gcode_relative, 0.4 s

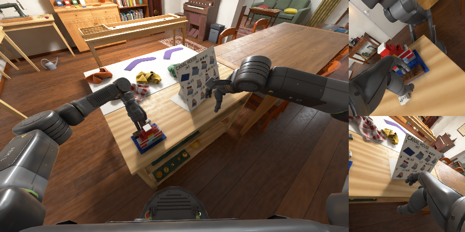R 470 -179 224, 0 0 -100, 99 17 0, 76, tips 15 2 125, 24 93 126, 6 92 125, -10 40 66, -22 39 60. L 467 189 56, 0 0 -100, 80 60 0, 39, tips 15 -20 124, 24 -74 125, 6 -74 126, -10 -40 66, -21 -39 60. Base. Head -1 48. Camera 96 -2 585, 64 -1 -77, -2 -100 0

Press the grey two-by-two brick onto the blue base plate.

T1 G91 G1 X0.0 Y0.0 Z0.0 A0.0 B0.0 C0.0 S75.6
T2 G91 G1 X4.6 Y2.4 Z1.1 A0.3 B0.0 C2.8 S50.4
T2 M100 (thumb) -0.2 6.3 0.0
T2 M100 (index) 0.2 -6.3 -0.1
T2 M100 (middle) -0.1 -6.5 -0.8
